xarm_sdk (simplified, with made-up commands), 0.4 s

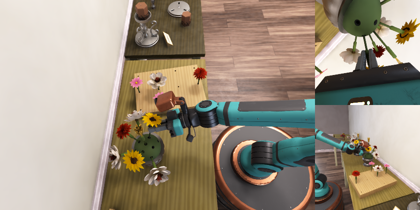R 620 69 203, 91 35 -23, -20 84 50, 10. Base. Camera 484 285 888, 18 -42 -89, -97 -22 -9
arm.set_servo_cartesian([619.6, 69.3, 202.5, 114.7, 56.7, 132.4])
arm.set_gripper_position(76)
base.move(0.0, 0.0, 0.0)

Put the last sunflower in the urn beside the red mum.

arm.set_servo_cartesian([620.2, 69.8, 200.2, 116.4, 57.0, 134.4])
arm.set_gripper_position(217)
base.move(0.1, -0.1, 0.0)
